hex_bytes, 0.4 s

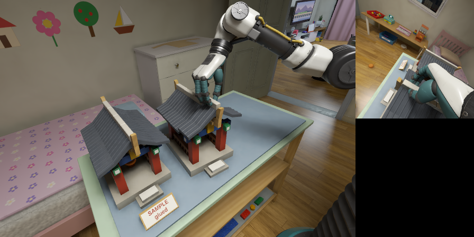R 86 260 487, 8 98 -16, -85 -2 -53, 10, tips 16 32 124, 24 58 125, 6 57 126, -10 43 56, -22 42 51. Base. Camera 545, -4 55 84, 100 7 0

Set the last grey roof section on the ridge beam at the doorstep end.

7EB7FE884800800800FFF800800800800800800800800800800800800800800800800800800
